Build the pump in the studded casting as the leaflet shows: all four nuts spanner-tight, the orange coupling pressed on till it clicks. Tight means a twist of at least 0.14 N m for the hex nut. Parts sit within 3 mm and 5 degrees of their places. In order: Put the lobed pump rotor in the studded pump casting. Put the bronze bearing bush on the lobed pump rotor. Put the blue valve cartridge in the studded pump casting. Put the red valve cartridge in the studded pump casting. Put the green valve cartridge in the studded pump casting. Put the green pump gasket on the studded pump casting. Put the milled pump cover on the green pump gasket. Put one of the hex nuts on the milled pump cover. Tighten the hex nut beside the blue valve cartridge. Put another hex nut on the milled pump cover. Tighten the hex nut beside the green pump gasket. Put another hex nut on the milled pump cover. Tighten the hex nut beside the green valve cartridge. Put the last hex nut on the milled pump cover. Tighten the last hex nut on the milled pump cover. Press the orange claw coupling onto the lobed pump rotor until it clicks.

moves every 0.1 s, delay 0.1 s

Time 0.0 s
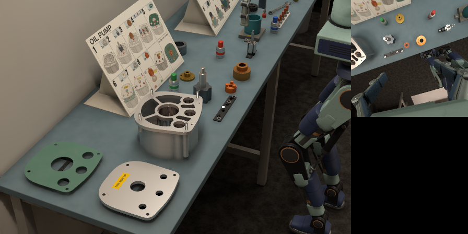C536 R561700660500600499548500588138e635604699

hold
B500501500
B499504501
B498508501
B498512501
B498516502
B497520503
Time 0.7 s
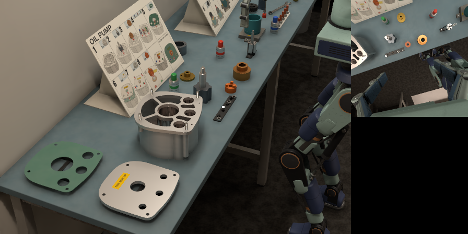C536 R560699657500600499548501588138e635604696

B496523503
B495527504
B494529504
B494532504
B494533504
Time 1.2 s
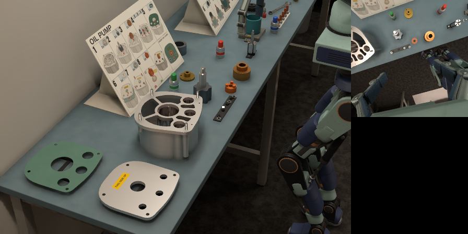C536 R556700643500600499547501588138e630604683

B494536505
B493537505
B493538505
B493538506
B493538506
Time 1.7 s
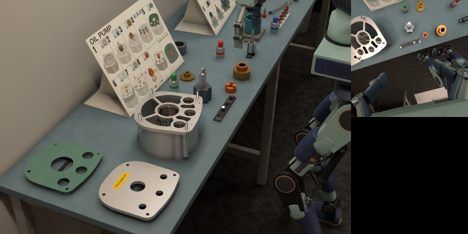C536 R551700622500600499545501589138e624604664

B493538505
B493538505
B494536505
B494534505
B494532504
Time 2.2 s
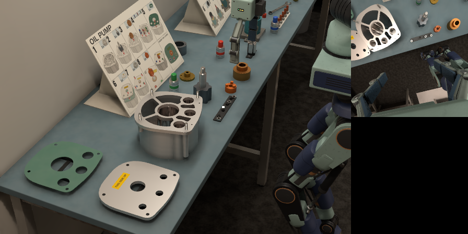C536 R546700600500600499544500590138e619604643

B494530504
B495527504
B496525503
B497521503
B497517502
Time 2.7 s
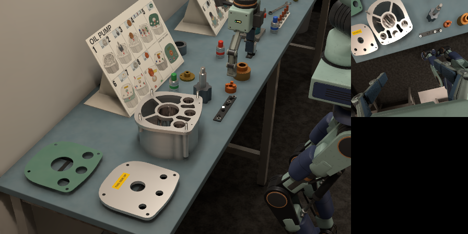C536 R543700583500600499542500591138e614604627

B497513502
B498510501
B499506501
hold
hold
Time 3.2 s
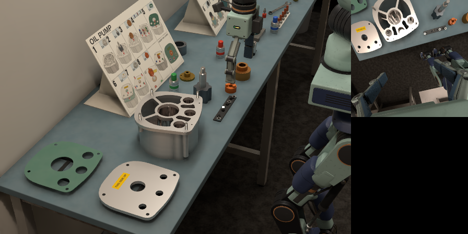C536 R541700576500600500542500591138e613604621

hold
hold
R498501506500500500460
R496503513500499500460
R493506525500498500460
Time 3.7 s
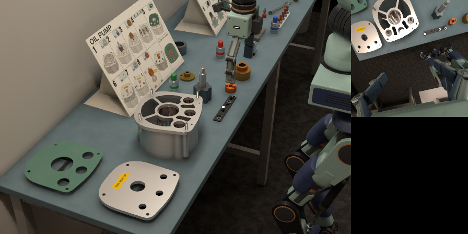C536 R541700577500600499542500591138e613604621

R491508536500497500500
R489509544500496500500
R487510549500496500460
R486511550500496500460
R486511550501496500460
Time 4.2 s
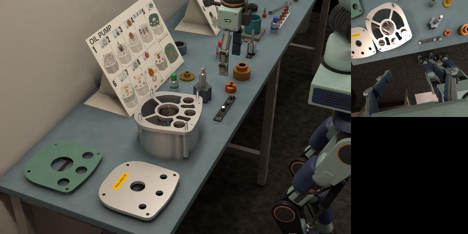C536 R536704597500600499536501593108e613604625

R487511550501496500460
R486511550501496500466
R486511550501497500500
R486511549501497500500
R487512549500496501500
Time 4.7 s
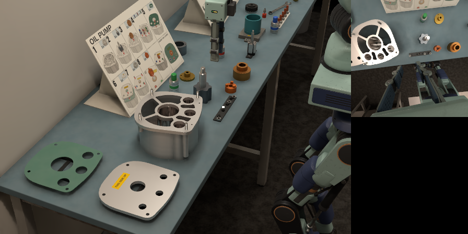C536 R528710624501600499529501596045e608605629

R487515548500495501500
R488522545501495500500
R489530540501496500500
R492536527501497501500
R496536515501498501500
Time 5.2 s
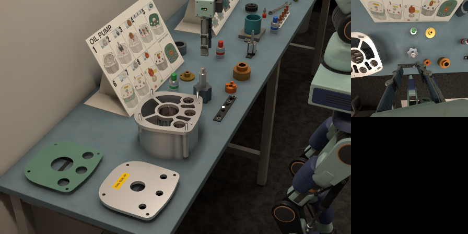C536 R521721649501600499521501598045e596609635

R499529505
R500517501
R501508499
hold
hold
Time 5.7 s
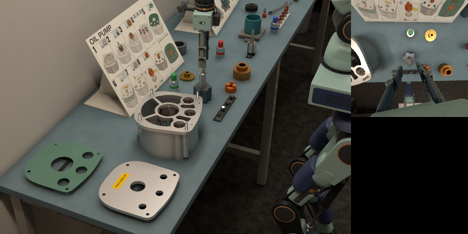C536 R520734653500600500519500598045e589613637

R500500500
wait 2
R500504500
R500509500
R499516500499500500500
R499522500
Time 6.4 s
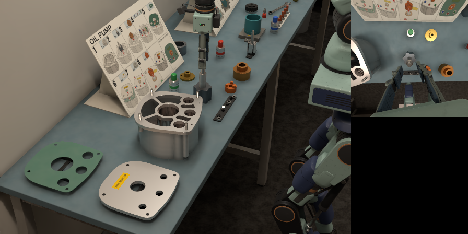C536 R520736653500600500519500598045e588613637

R500524501
R500523500
R500517500
R500511500500500500470
R500506500
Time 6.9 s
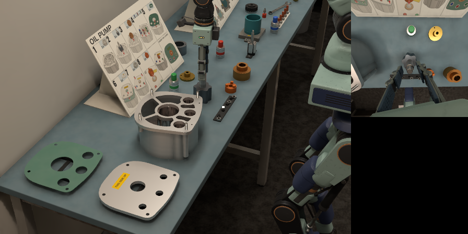C536 R519747653500600499519501598045e582618638

hold
hold
R500500500
hold
hold
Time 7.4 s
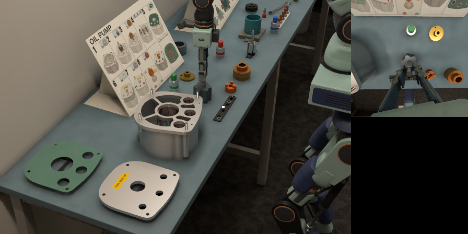C536 R519749653500600499519501598024e581618639

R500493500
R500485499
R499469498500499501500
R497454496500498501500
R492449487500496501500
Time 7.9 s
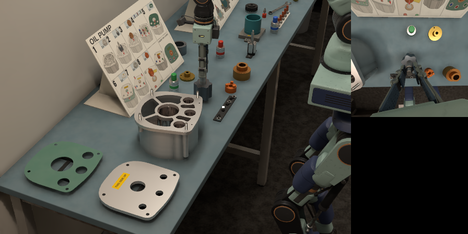C536 R520743653500600499519501598024e584616638

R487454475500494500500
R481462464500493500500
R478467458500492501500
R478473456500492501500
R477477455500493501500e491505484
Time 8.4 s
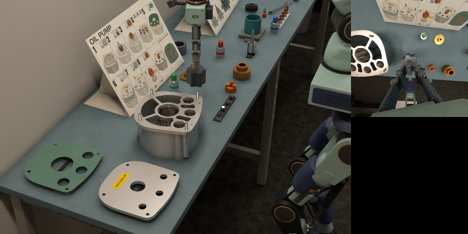C536 R512720638500600499508501600020e590612633

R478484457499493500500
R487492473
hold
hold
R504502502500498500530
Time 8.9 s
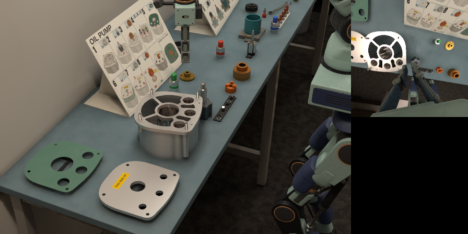C536 R504713622500600499499501600015e586614627

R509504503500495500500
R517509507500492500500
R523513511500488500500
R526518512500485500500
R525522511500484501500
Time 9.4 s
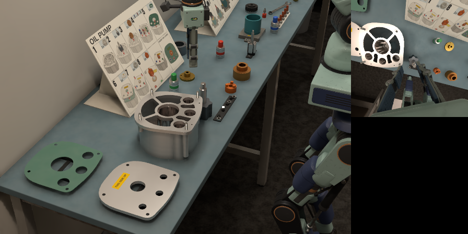C536 R511717625500600499487501599045e591612629

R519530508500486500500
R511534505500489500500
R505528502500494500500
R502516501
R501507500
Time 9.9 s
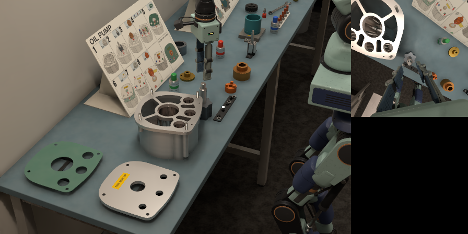C536 R519732629500600499465501594045e591612631

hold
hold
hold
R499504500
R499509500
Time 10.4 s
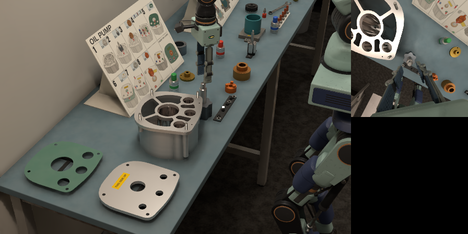C536 R519734629499600499465501594045e590612631

R499516500
R499521500501499500500
R500525500
R500523499500500500500
R501517500
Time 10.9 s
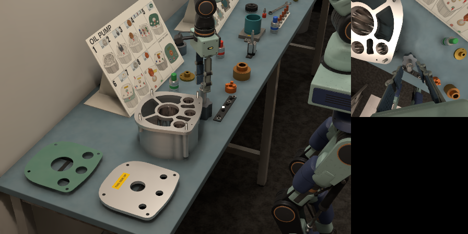C536 R519744628500600500464500593045e585615631

R500511500500500500470
R500505500
R499502500
hold
hold
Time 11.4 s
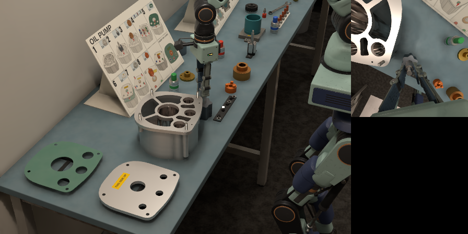C536 R519749629500600500465500594025e581617631

hold
hold
R500494500
R500486500
R499471500
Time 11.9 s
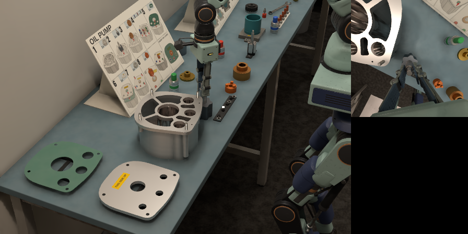C536 R519748628500600500465501594024e582617631

R500459500
R500448500
R500445499
R496445496500497501500
R491448491500494501500
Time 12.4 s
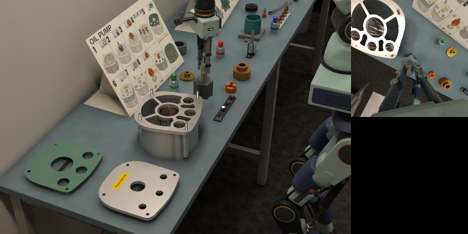C536 R519724628500600499464501593024e593611631

R483454482500491500500
R476462472500489500500
R471472465500489501500
R468479462500488501500
R467486461500488501500
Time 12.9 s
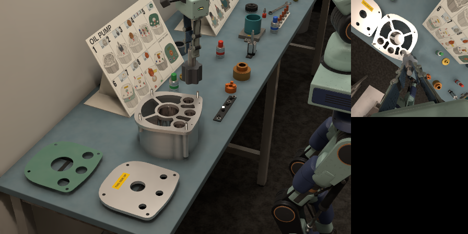C536 R507704615501600500448500585024e592611629

R466493461500488501500
R468504462499488501500
R471516466499488501500
R482526479499491502500
R492528491499495501500
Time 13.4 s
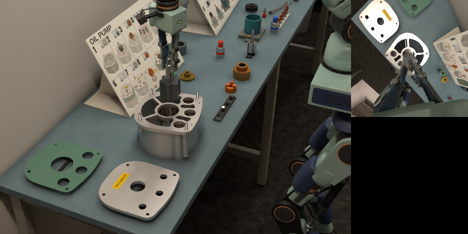C536 R491707595501600500430500571024e575624621

R499521499
R500512501
R501504501500500501500
R501500501
hold
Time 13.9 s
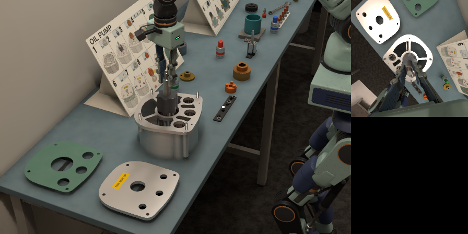C536 R490717594500600500428500569024e571627620

hold
R501497500
hold
hold
hold
R501499500
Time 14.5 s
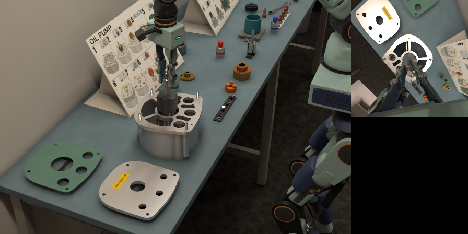C536 R490717594500600500428500569024e571627620

R502500500
R502502501
R501502501
R501504501
R501504500
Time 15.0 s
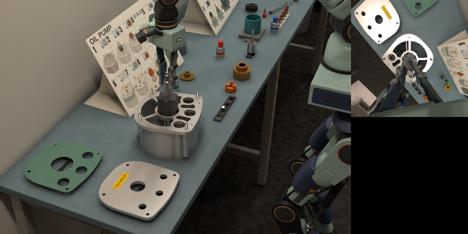C536 R490719594500600500428500569024e571627620

hold
hold
hold
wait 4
R501502500
R501508500e498502495
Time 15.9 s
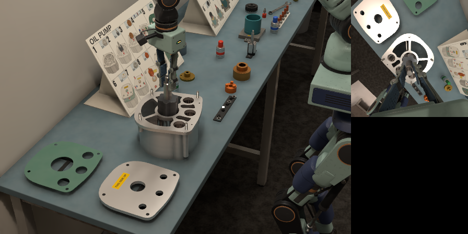C536 R490720594500600500428500569024e571627620

R501516500
R500521500
R501525501
R501523500
R501518500
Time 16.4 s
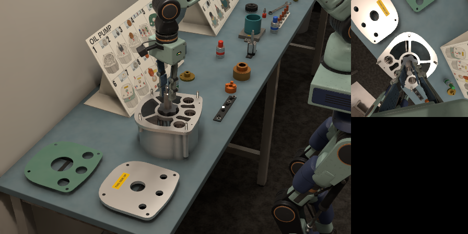C536 R490731594500600500428500569024e569629619

R500510500
R501507500
R501505500
R501504500
R500503500
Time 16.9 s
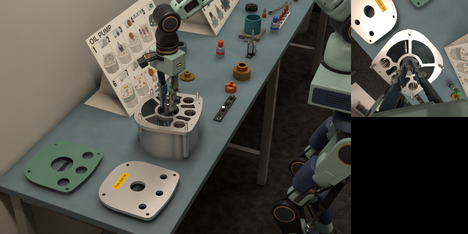C536 R490739594500600500428500569024e566632618

R500501500
hold
hold
R501500500500500500510
R500500500500500500508
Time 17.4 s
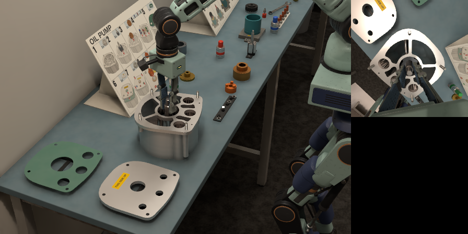C536 R490741594500600500428500569024e566633618

hold
hold
R501500501
R501494501
R500485500
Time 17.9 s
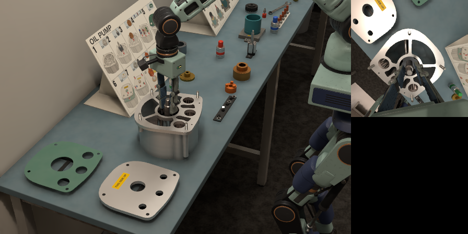C536 R490740594500600500428500569032e566633618

R500471500
R502460503500501499530
R511461515500504499500
R520469528500506500500
R528483539500507500500
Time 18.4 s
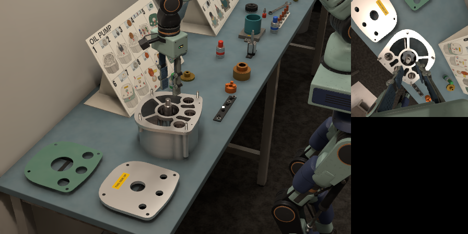C536 R493724599500600500431500572047e571626620

R531497543500508500500
R532506544500508499500
R532507544500507499500
R533508545500506499500
R532508544500506499500
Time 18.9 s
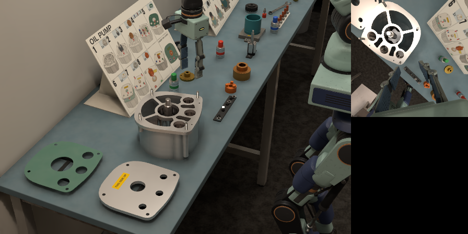C536 R510723622499600499441500581062e587614630

R532508545501507499500
R532508544501507500500
R532508545500507500500
R533508545500507499500
R532508544500507499500
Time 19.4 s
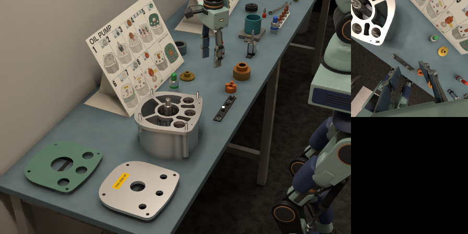C536 R527728646499600499452500588062e598608636

R532508544500507499500
R532507545501507500500
R532508545501507500500
R532509545500507500500
R531512543500507499500
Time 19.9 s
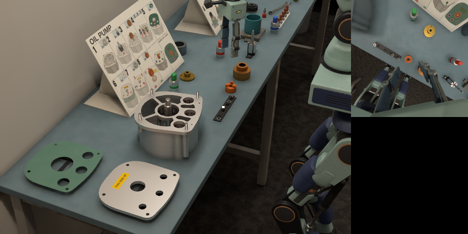C536 R545732671499600499464500593062e606606642

R530518542501507499500
R528526538501508499500
R520534527500507500500
R512538516500504500500
R505530507501502500500
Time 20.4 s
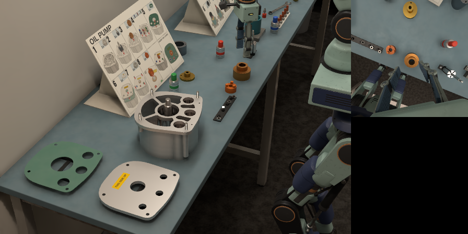C536 R558746690499600498476501597062e602609651

R501520502e485508505
R500509499
R499503499
hold
hold
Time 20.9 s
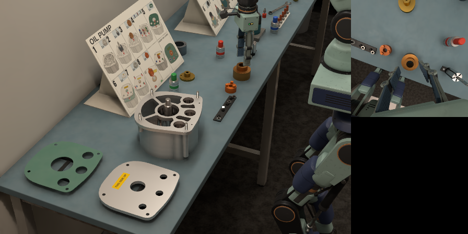C536 R559754691499600499478501597062e596613655

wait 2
R500503500
R500508501
R499514501
R499518501
R500515500
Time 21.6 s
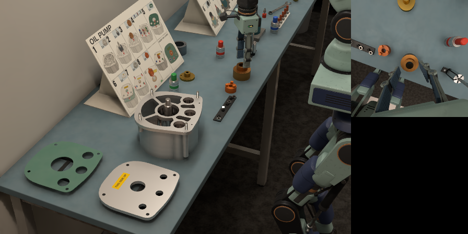C536 R558757691499600499477501597062e594614657

R500509500500500500469
R500504500
R499502500
hold
hold
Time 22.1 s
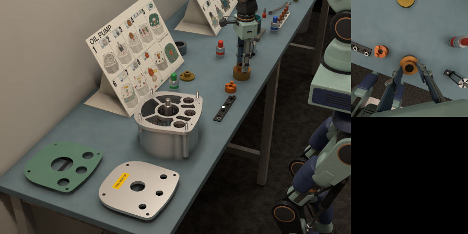C536 R558762691500600499477501597041e591617659

hold
hold
R500494500
R500486500
R499471500
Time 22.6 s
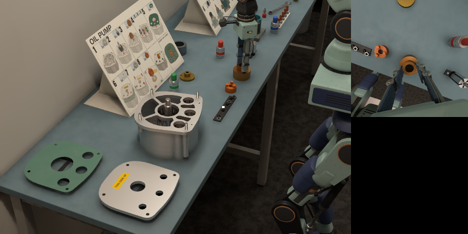C536 R558762691500600499477501597041e591617659

R498459497
R492451490
R486451481
R479458471
R475468465
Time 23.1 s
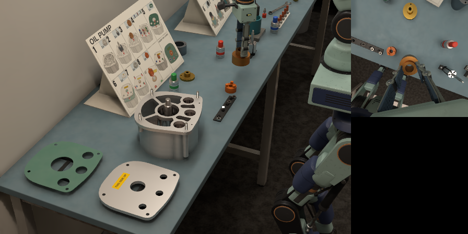C536 R555741687500600499477501597041e603608648

R472475462
R471479460
R470481458
R470482459
R470482459
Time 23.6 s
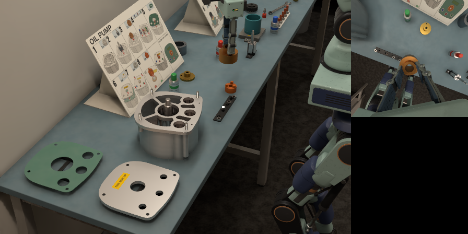C536 R541729666500600499477501597041e606606640

R470482458
R470482458
R471483458
R470482458
R470482459
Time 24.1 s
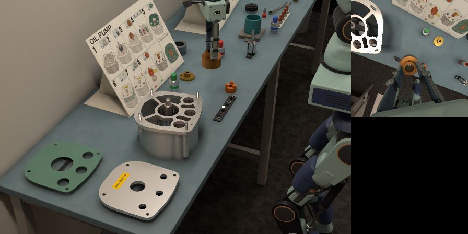C536 R524720643500600499477501597041e600608635

R470481458
R470482458
R471483459
R470483459
R471483459
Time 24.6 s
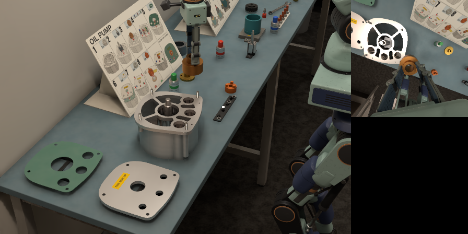C536 R508712620501600499477501597041e590612629

R470484458
R470493458
R472504462
R481518474
R491526487e488512490
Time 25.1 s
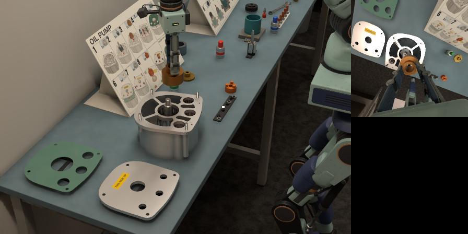C536 R493709598501600499477501597041e576623620

R499521497
R501511501
R501503501
hold
hold
